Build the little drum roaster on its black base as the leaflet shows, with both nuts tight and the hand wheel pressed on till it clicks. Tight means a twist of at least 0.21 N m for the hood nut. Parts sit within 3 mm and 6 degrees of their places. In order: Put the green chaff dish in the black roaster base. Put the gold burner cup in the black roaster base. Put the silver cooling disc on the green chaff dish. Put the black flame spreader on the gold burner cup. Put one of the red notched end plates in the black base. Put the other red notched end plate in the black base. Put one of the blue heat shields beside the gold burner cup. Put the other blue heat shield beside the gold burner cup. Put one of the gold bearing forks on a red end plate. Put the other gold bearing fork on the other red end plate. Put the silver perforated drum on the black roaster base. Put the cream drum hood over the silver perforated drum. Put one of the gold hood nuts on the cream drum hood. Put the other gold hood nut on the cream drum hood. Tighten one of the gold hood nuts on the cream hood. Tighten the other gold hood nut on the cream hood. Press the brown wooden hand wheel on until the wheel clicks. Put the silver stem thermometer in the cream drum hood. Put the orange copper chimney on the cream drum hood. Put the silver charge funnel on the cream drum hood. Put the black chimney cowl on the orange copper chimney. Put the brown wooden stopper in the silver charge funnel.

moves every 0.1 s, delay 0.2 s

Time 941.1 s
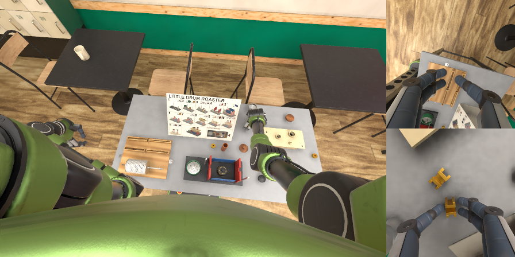C566 R593750364498600496447495415023t500480646i512520646m488520646e568646281 L369683311500600500489500599015t500517645i512484647m488484647e442656252

Rt500505500i500496500m500495500
Rt500501500i500496500m500498500
Rt500504498i500498499m500498499
Rt500510496i500494498m500493498
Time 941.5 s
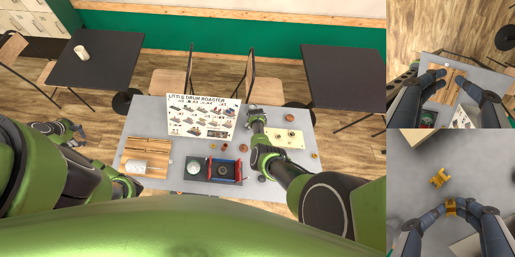C566 R593750365498600496447495415014t500484646i512516647m488516647e568646281 L369683311500600500489500599015t500517645i512484647m488484647e442656252

Rt500516493i500490496m500489496
R500497499t500516493i500488496m500488495
R500486497500501500500i500487495m500487495
R498473491500503501500
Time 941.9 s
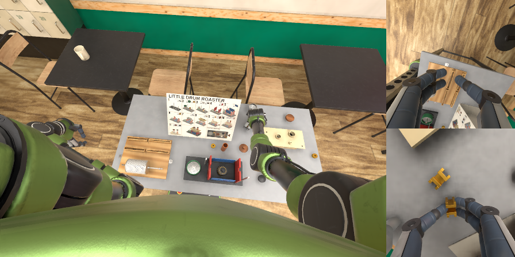C566 R593750364498600496447495415011t500487645i512516646m488515647e568646281 L369683311500600500489500599015t500517645i512484647m488484647e442656252

R493465476500509502500
R487464460500515503500
R483467448499520504500
R482470443499522505500
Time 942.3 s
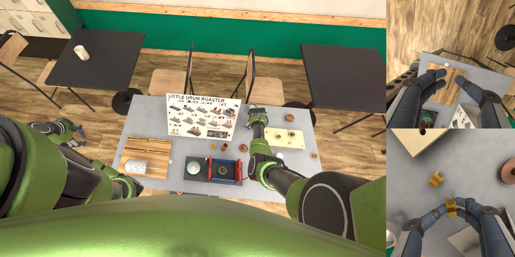C566 R591742360496600496443495418011t500487645i512515646m488515646e566649273 L369683311500600500489500599015t500517645i512484647m488484647e441656252

R481472442499523506500
R481474442500524506500
R481474441500524506500
R481475441500524505500
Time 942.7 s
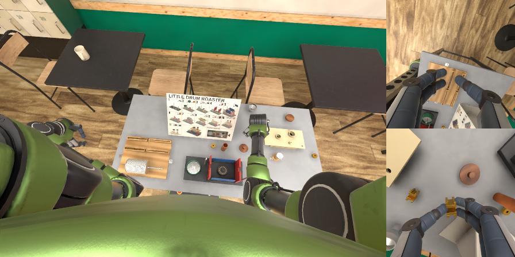C566 R586732343490599498425491435011t500487645i512515646m488515646e561655252 L369683311500600500489500599015t500517645i512484647m488484647e442656252

R481474440500523505500
R481474440500523505500
R481475440501523506500
R481475441501524506500
